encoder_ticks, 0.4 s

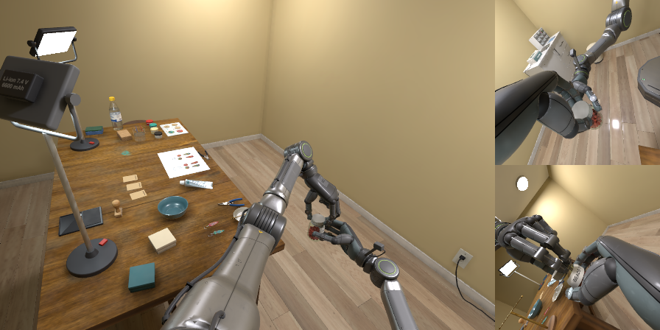R joints 33 -6 65 80 -39 10, 769 92 75, 3 100 0, 100 -3 1, 48, tips 17 20 149, 25 85 149, 5 86 148, -15 86 145, -33 82 130. L joints 68 11 41 57 -106 -81, 768 97 122, -3 -4 -100, 25 97 -4, 37, tips 28 -27 148, 27 -83 149, 6 -80 148, -12 -51 66, -26 -50 60. Torso joints 792. Camera 21 190 747, 83 20 -52, 27 -96 6
2428,1976,2789,2954,1599,2159,48,17,20,149,25,85,149,5,86,148,-15,86,145,-33,82,130,2821,2176,2520,2694,838,1123,37,28,-27,148,27,-83,149,6,-80,148,-12,-51,66,-26,-50,60,792

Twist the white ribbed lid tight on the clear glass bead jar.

2436,1983,2777,2970,1582,2153,50,16,19,149,25,86,149,5,87,148,-15,87,145,-33,83,130,2826,2175,2507,2693,833,1104,21,8,-61,136,26,-65,144,7,-67,143,-12,-51,66,-26,-50,60,792
